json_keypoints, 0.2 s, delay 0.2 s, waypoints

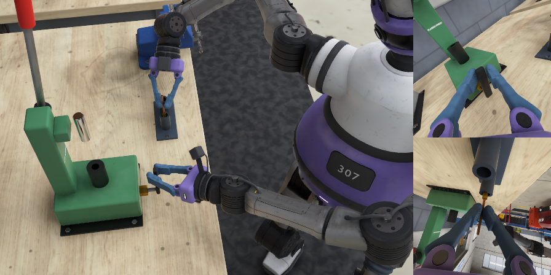R 279 -498 97, 65 37 -66, -50 87 0, 3. L 463 -362 97, 21 -95 -21, -97 -18 -17, 16. Camera 897 144 1057, -49 -39 -78, -61 79 -2
{"right": {"points": [200.6, -542.4, 176.0, 284.6, -507.5, 96.9, 273.2, -487.6, 96.9]}, "left": {"points": [436.9, -248.0, 122.0, 445.2, -365.7, 93.5, 480.2, -359.2, 99.7]}}

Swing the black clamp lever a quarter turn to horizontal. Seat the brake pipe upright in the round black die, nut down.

{"right": {"points": [200.8, -542.0, 227.0, 284.2, -505.8, 148.0, 274.2, -488.4, 148.0]}, "left": {"points": [415.4, -266.2, 104.4, 433.3, -380.7, 71.8, 449.4, -379.8, 83.8]}}
